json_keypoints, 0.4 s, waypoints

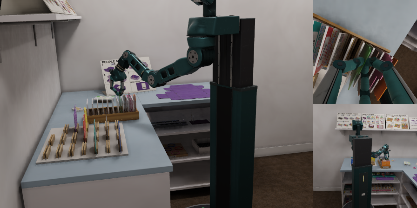R 242 -607 146, -7 -16 -98, -92 40 0, 0, tips 0 -10 151, 4 2 151, -6 3 151. Base. Camera 1033 1245 603, -48 -84 -26, -86 50 -4
{"arm": {"points": [250.2, -588.3, 264.1, 250.8, -611.4, 145.9, 232.5, -603.4, 145.9], "thumb": [0.0, -9.7, 151.3], "index": [4.0, 2.3, 150.7], "middle": [-6.0, 3.5, 151.4]}, "base": [0.0, 0.0, 0.000]}

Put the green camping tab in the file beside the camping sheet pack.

{"arm": {"points": [250.2, -588.0, 261.1, 263.7, -616.8, 142.9, 219.7, -597.5, 142.9], "thumb": [0.0, 11.8, 137.8], "index": [-21.8, -12.6, 128.4], "middle": [20.9, -12.0, 128.4]}, "base": [0.0, 0.0, -0.001]}
